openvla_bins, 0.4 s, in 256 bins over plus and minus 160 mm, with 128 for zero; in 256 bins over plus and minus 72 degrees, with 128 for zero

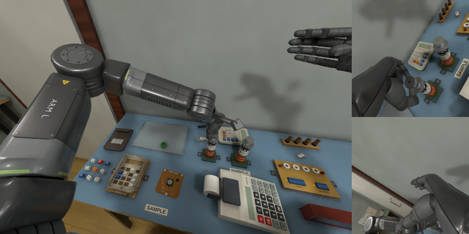R 264 -141 252, -98 -7 16, 17 -64 75, 96, tips 15 -12 123, 21 106 124, 4 106 125, -13 107 122, -28 104 102. L 154 69 543, 2 76 65, -66 50 -56, 14, tips 18 -26 107, 17 -66 108, 6 -45 63, -10 -42 56, -22 -42 51. Camera 568, -2 -76 -65

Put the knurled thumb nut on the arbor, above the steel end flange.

128 128 128 128 128 128 255 128 128 128 128 128 128 128 128 128 128 128 128 128 128 128 128 133 132 128 128 128 0 127 126 127 128 130 126 128 128 128 128 127 128 128 128 128
